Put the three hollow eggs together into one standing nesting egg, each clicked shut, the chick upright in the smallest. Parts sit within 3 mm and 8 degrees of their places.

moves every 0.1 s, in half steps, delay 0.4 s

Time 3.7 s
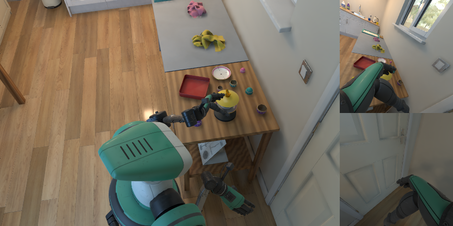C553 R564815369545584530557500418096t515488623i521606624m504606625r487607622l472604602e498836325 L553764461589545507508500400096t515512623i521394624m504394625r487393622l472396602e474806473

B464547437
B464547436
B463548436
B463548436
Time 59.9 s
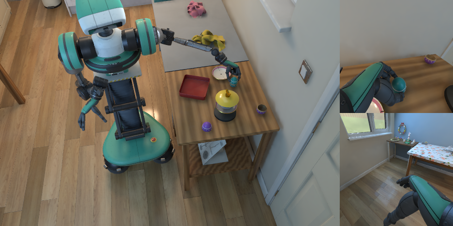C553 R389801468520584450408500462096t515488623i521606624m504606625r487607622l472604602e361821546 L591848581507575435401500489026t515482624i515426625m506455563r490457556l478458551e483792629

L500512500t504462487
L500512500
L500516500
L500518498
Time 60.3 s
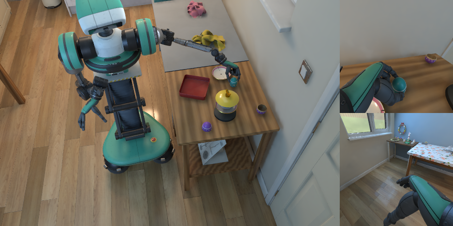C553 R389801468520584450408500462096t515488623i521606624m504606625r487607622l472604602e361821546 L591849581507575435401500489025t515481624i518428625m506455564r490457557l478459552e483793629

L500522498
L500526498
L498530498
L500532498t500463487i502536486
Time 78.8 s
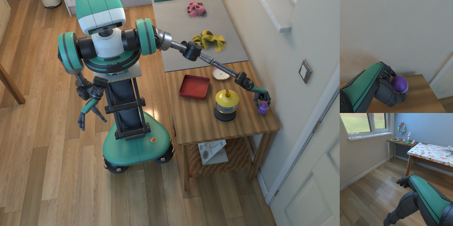C553 R389801468520584450408500462096t515488623i521606624m504606625r487607622l472604602e361821546 L627847524518576437403502475032t519486624i515424625m506455562r490457556l478458551e523789587

Lt501484498
Li501515498
Lt501485498i501514498
L500498502
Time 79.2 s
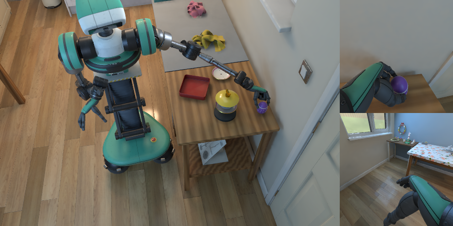C553 R389801468520584450408500462096t515488623i521606624m504606625r487607622l472604602e361821546 L626846524517576438403501475033t518487625i515424625m506455562r490457556l478458551e522789589

hold
L500498502
Lt501486499
hold
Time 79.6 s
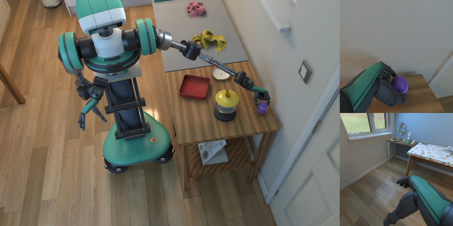C553 R389801468520584450408499462096t515488623i521606624m504606625r487607622l472604602e361821546 L626846524517576437403501475033t518487625i515424626m506455562r490457556l478458551e522789589

hold
L500502500t500487499i501513498
L500506500t500488498i501512498
L500508500i501511498
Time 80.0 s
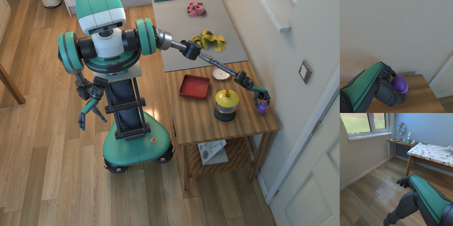C553 R389801468520584450408499462096t515488623i521606624m504606625r487607622l472604602e361821546 L626846525517576437403501475033t519488625i515424626m506455562r490457556l478458551e522789589

Lt501489499
Li501510498
Lt500490499i501510499m500500501
Li501509499r500500501
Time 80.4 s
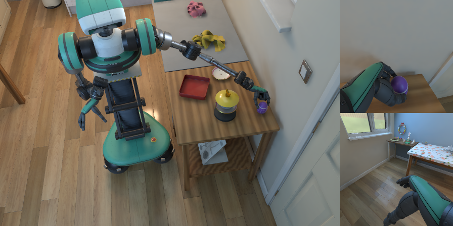C553 R389801468520584450408499462096t515488623i521606624m504606625r487607622l472604602e361821546 L626847524517576437403501475033t519488625i514424625m506455562r490457556l478458551e522789588

Ll501501501
Lt500493499i501507499
Lt500498500i500503500r500500499l500500499
Lt500501500i500499500l500499499
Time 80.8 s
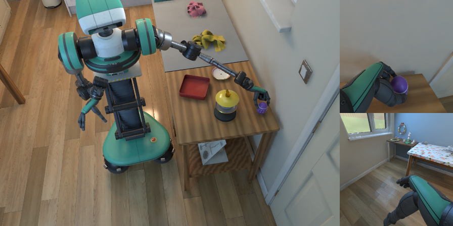C553 R389801468520584450408499462096t515488623i521606624m504606625r487607622l472604602e361821546 L626847525517576437403501475034t519488625i514424625m506455563r490457556l478458551e522789588

Lt500501500
L500496500t500502500i500498500
L500486500t500502500i500498500
L500474502t500505500i500493500m500501501r500501502l500501501
L493460514t498508500i500489500m500501505l500502503
L486452527t497505500i501491500m500502507r500501505l501502506
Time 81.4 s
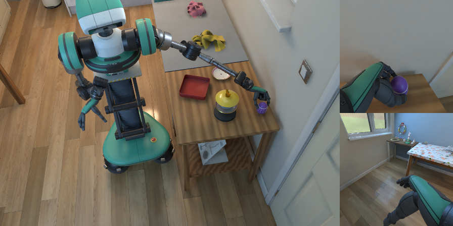C553 R389801468520584450408500462096t515488623i521606624m504606625r487607622l472604602e361821546 L626847525517576437403502475036t519490624i514422625m506455563r490457556l478458551e522789588

L473444546t497501500m500501507r500503505l501501504
L460440559i501499500m500500506r500502506
L447442568t499499500r500501505l500500502
L441452572e444496586
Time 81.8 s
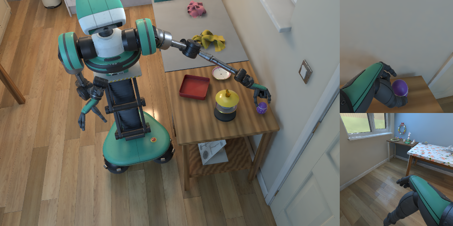C553 R389801468520584450408499462096t515488623i521606624m504606625r487607622l472604602e361821546 L626841526518576438403502475047t518496624i514413626m506456566r490458557l478459553e522788592

L435462573m500500501e438496582
L429468571r500500501l500500502e430498575
L425474569e423498571
L425476563
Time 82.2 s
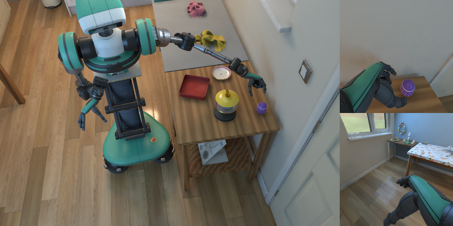C553 R389801468520584450408499462096t515488623i521606624m504606625r487607622l472604602e361821546 L617830538518576438403502475047t516496624i515411625m506456573r490460564l478460557e515787608

L432482553l501501501e425510541
L443486540e434518523
L460490523e455510515
L477494512
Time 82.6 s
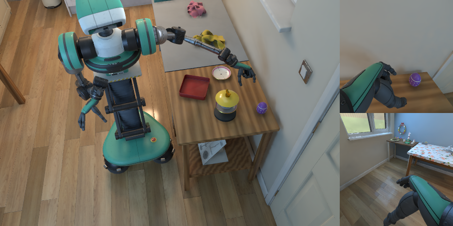C553 R389801468520584450408499462096t515488623i521606624m504606625r487607622l472604602e361821546 L602823553518576438403502474047t515496624i515411625m506456574r490460566l478460559e501787624

L490498505
hold
hold
hold
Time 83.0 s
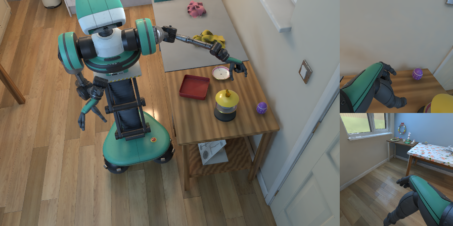C553 R389801468520584450408500462096t515488623i521606624m504606625r487607622l472604602e361821546 L592820560518576438403502475047t515496624i515411625m506456574r490460566l479461560e488788630

hold
hold
R500500500
hold
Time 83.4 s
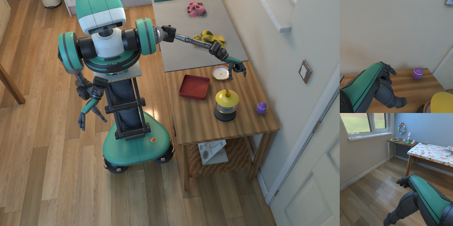C553 R389801468520584450408500462096t515488623i521606624m504606625r487607622l472604602e361821546 L591820561517576437403501475047t515496624i515411625m506456574r490460566l479461560e487788631

L500500500
hold
hold
hold
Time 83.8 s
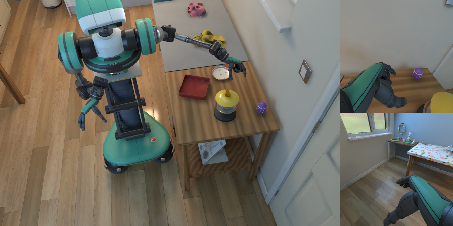C553 R389801468520584450408500462096t515488623i521606624m504606625r487607622l472604602e361821546 L591820561517576437403501475047t515496624i515411625m506456574r490460566l479461560e487788631

hold
hold
hold
hold
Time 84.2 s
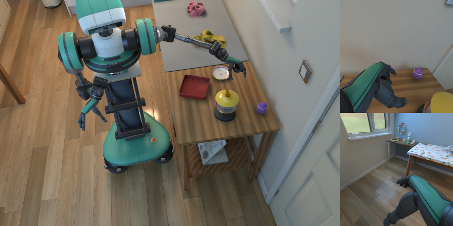C553 R389801468520584450408500462096t515488623i521606624m504606625r487607622l472604602e361821546 L591820561517576437403501475047t515496624i515411625m506456574r490460566l479461560e487788631

done
